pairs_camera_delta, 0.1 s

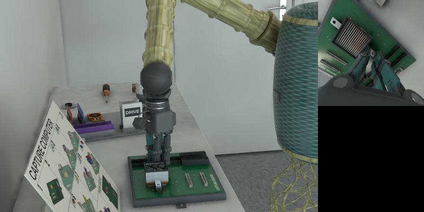R 0 146 1377, 3 95 31, -50 -25 83, 14. Camera 626, -3 -95 -31

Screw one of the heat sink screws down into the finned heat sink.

position x=-6 y=-1 z=+5 rotation rx=-0.7 ry=-25.7 rz=-8.6
